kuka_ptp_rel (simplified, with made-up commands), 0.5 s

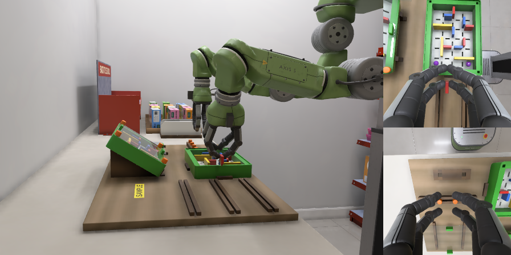R joints 12 -2 74 44 112 157 11, 527 -293 107, 0 0 -100, 0 100 0, 20, tips 18 -18 147, 18 18 147, -18 18 147, -18 -18 146. L joints -4 -5 87 21 69 -125 53, 544 61 96, 0 -42 -91, -100 0 0, 0, tips 18 6 146, 18 -7 146, -18 -9 146, -18 10 146. Torso joints 738. Base. Camera 749 857 277, -16 -98 -15, -99 16 2

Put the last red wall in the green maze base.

R: PTP_REL {A1 0.00, A2 -0.13, A3 0.13, A4 0.03, A5 -0.04, A6 0.05, A7 -0.04}
L: PTP_REL {A1 -5.62, A2 6.68, A3 -6.69, A4 -1.58, A5 -4.01, A6 5.84, A7 0.94}
L: GRIP(0.4)
